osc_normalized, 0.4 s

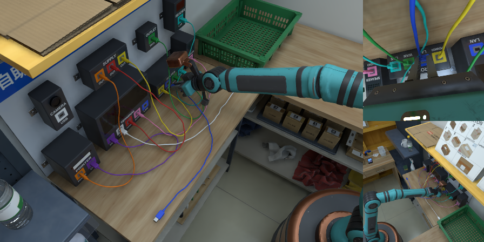R 936 -175 54, 80 -13 -59, 16 99 1, 16. Camera 551 615 906, 26 -57 -78, -91 -42 0

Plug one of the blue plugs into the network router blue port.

[0.044, -0.010, -0.001, 0.000, 0.000, 0.000, 0.99]
